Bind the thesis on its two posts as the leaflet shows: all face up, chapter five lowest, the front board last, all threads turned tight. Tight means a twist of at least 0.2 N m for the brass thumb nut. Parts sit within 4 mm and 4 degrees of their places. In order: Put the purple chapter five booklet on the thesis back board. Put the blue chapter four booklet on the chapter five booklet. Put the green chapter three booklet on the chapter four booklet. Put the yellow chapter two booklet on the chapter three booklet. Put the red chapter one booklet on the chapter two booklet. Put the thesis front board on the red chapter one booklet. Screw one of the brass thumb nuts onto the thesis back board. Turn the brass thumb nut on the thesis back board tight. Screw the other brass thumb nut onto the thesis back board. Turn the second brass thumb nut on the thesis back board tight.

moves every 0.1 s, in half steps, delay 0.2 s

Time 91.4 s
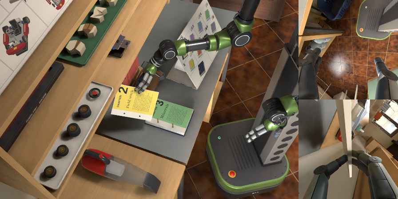C557 R469819472445529421539426446001t500492643i512510646m488511646e590788527 L604841417473596494594528521126t500575645i512426647m488426647e683760434

R634554495466530459500
R634556502469530459500
R626554508475530461500
R589538509483520470500
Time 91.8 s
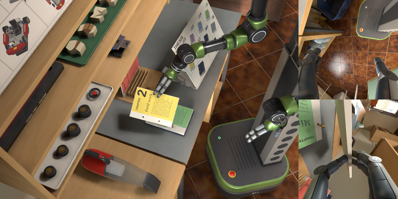C557 R491828471438528427510410457001t500492643i512510646m488511646e608787532 L604841417473596494594528521126t500575645i512426647m488426647e683760434

R547520506
hold
R503502500498500499500
hold
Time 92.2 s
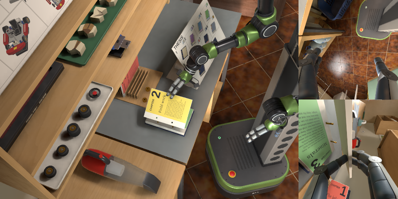C557 R502833473436531430494407464001t500492643i512510646m488511646e616785536 L604841417473596494594528521126t500575645i512426647m488426647e683760434

hold
hold
hold
hold
R497500500
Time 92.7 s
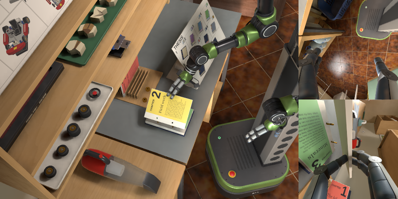C557 R502833473436531430494407464001t500492643i512510646m488511646e616785536 L604841417473596494594528521126t500575645i512426647m488426647e683760434

Rt500524486
hold
hold
hold
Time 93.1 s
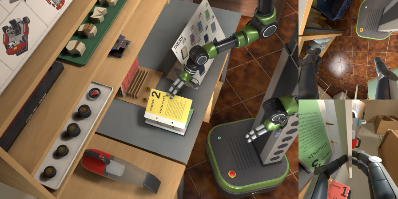C557 R502833473436531430494407464001t500492643i512510646m488511646e616786536 L604841417473596494594528521126t500575645i512426647m488426647e684760434

R502516501496502499500
R500530503493506496500
R500536503494506495500
R502530504494504495500
R504522508
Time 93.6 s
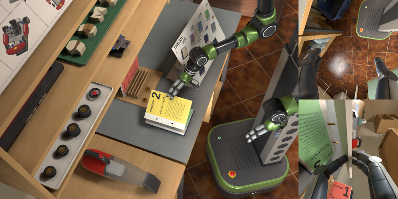C557 R502837473435531431492406466001t500492643i512510646m488511646e615786536 L604841417473596494594528521126t500575645i512426647m488426647e684760434

R505518512497502497500t500524487i500475486m500475486
R507514514498502496500
R507514514498502496500
R507514514498502496500
